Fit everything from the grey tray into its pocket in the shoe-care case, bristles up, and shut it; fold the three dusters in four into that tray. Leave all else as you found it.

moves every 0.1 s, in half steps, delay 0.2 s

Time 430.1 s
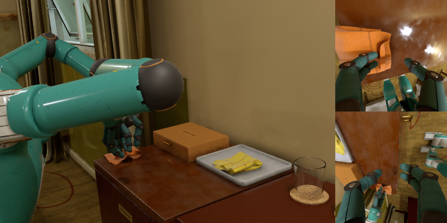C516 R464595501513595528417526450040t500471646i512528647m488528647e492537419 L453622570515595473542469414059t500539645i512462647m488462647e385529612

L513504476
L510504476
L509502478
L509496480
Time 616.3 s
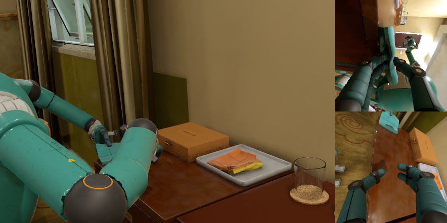C516 R475606496494561579574450545027t500477646i512521647m488522646e466573377 L434626590543512411505401490000t500510647i512492648m488492648e355573619

L503472497506496503500
L506466497507492504500
L509462497507488504500
L511460495507484504500
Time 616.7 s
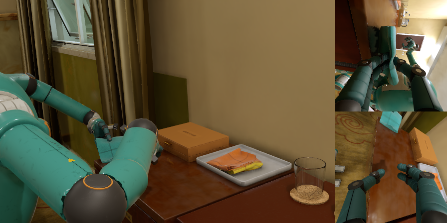C516 R475607496494561579574450545027t500477646i512521647m488522646e466573377 L435620590545516412508401486000t500510647i512492648m488492648e353566620

L513458493508480506500
L513456493508480506500
L513456493508480506500
L513456493508480506500
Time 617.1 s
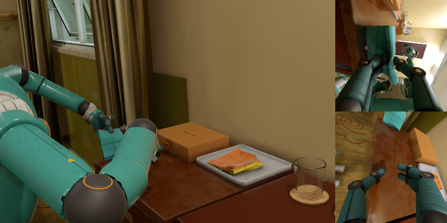C516 R475606496494561579574450545027t500477646i512521647m488522646e466573377 L438611589555524420514403481000t500509647i512492648m488492648e346557620

L513458493508480506500
L516462493508478506500
L517466492506476506500
L519474490504476504500
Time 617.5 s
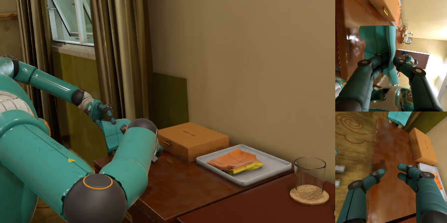C516 R475606496494561579574450545027t500477646i512521647m488522646e466573377 L441603587564531430521405478000t500509647i512492648m488492648e339548619

L520480489503476506500
L521484488503474506500
L524486488503474506500
L526486486501474504500
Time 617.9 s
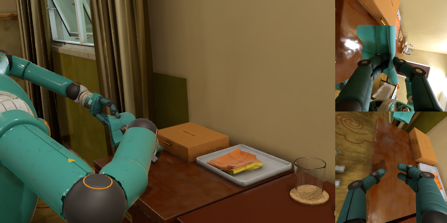C516 R475606496494561579574450545027t500477646i512521647m488522646e466573377 L446597585575536445530407479000t500509647i512492648m488492648e335542617

L524488485501474504500
L523488486503474506500
L526486486503474506500
L526484486503472503500
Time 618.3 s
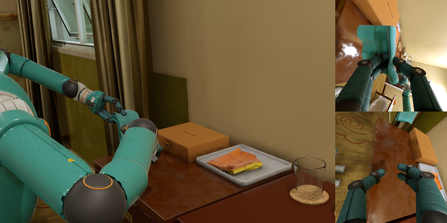C516 R475606496494561579574450545027t500477646i512521647m488522646e466573377 L450594583582539459536408484000t500509647i512492648m488492648e335540617

L524484485503472503500e531472501
L523486486503474506500e537482501
L524488488503474506500
L526488486503474506500
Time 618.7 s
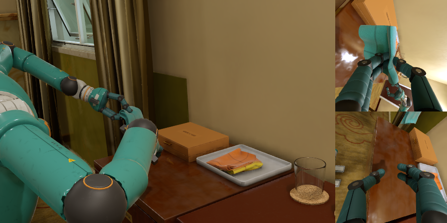C516 R475607496494561579574450545027t500477646i512521647m488522646e466573377 L456591580588543479542410491000t500509647i512492648m488492648e341534617

L526488483500474506500
L526490483500474506500
L526492483501472504500
L526494483500472503500
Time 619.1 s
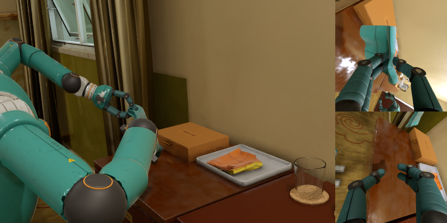C516 R475606496494561579574450545027t500477646i512521647m488522646e466573377 L462588578588547496547412499000t500509647i512492648m488492648e351532618

L526494481499474504500
L526494481499474504500
L527492482500472503500
L526494483501474504500
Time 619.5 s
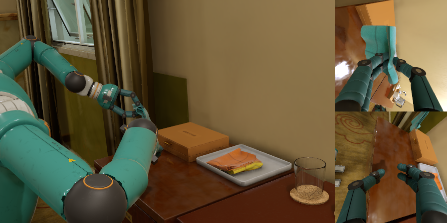C516 R475606496494561579574450545027t500477646i512521647m488522646e466573377 L467587575586550513549413509000t500509647i512492648m488492648e366531617

L523494483500476506500
L516496488500482503500
L510498493500490500500
L503500497500496500500
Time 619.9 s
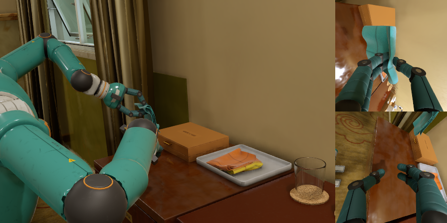C516 R475606496494561579574450545027t500477646i512521647m488522646e466573377 L472586572581552527550415517000t500509647i512492648m488492648e383529612

hold
hold
hold
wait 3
B500499500
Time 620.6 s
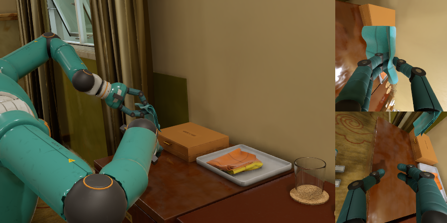C516 R475606496494561579574450545027t500477646i512521647m488522646e466573377 L473586571579553531549415519000t500509647i512492648m488492648e387529610

B501496500
B502491500
B503486500
B504481500
B504477500
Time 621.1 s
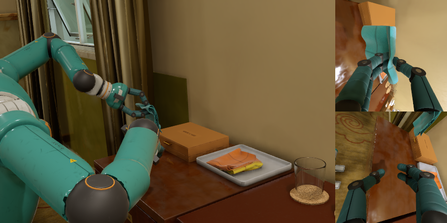C516 R477606495494562579574450545027t500477646i512521647m488522646e467573375 L474586569579553531549415519000t500509647i512492648m488492648e388529609

B505474500
B506470501
B506468501
B507465500
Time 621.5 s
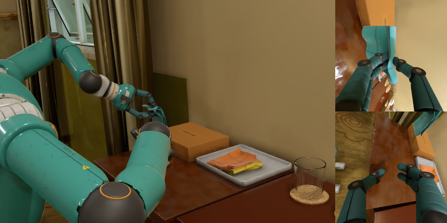C516 R483606488494561579574450545027t500477646i512521647m488522646e474573368 L480586562579553531549415519000t500509647i512492648m488492648e394529602

B507463500
B507463500
B507463500
B508463500
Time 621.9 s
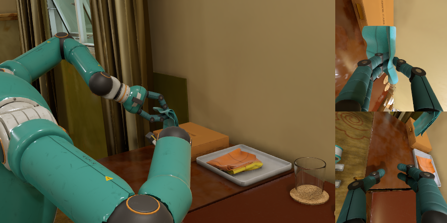C516 R494606475493561579574450545027t500477646i512521647m488522646e484573357 L492586550579553531549415519000t500509647i512492648m488492648e404529591

B508463501
L503500500 B507464501
B506467500
B506469500
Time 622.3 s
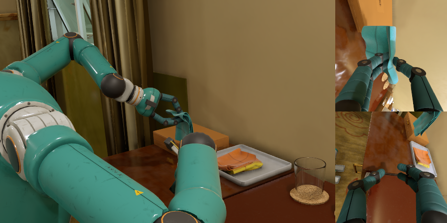C516 R505607463493561579574450545027t500477646i512521647m488522646e495573345 L503586538579553531549415519000t500509647i512492648m488492648e415529578

B505473500
B505476500
B504480500
B503485500
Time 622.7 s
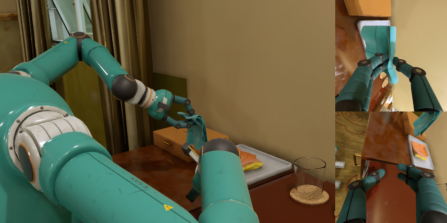C516 R514607453493561579574450545027t500477646i512521647m488522646e504573335 L511586528579553531549415519000t500509647i512492648m488492648e424529568

B502490500
B501494500
hold
hold
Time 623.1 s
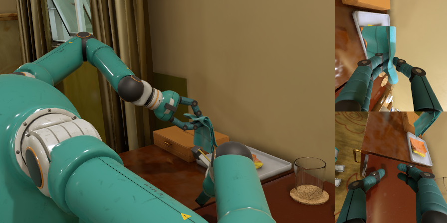C516 R518606449493561579574450545027t500477646i512521647m488522646e509573330 L515586523579553531549415519000t500509647i512492648m488492648e429529563

hold
hold
hold
hold
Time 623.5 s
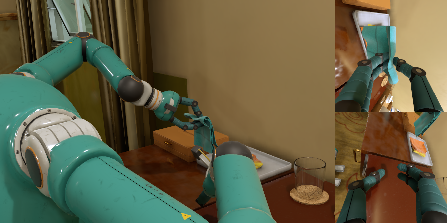C516 R518606449493561579574450545027t500477646i512521647m488522646e509573329 L515586524579553531549415519000t500509647i512492648m488492648e429529563

hold
hold
hold
hold
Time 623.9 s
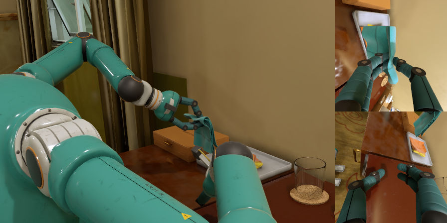C516 R518606449493561579574450545027t500477646i512521647m488522646e509573329 L515586523579553531549415519000t500509647i512492648m488492648e429529563

hold
L508500503501498499500
L520502509501498496500
L534504518503494494500
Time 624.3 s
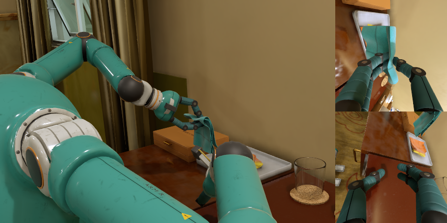C516 R518606449493561579574450545027t500477646i512521647m488522646e509573329 L516586523579553531549415519000t500509647i512492648m488492648e429529563

L546504525504492493500
L557502528504492490500
L560504528504490487500
L560504528506490489500
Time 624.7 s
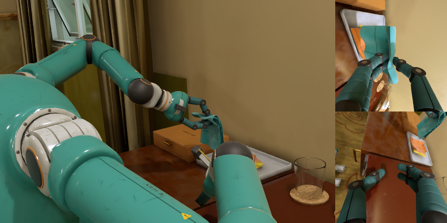C516 R518606449493561579574450545027t500477646i512521647m488522646e509573329 L522586527580549535545413519000t500509647i512492648m488492648e433531561

L559504529506492489500
L556506529504492490500
L552508528504492490500e530514482
L546510525504494490500e527518485
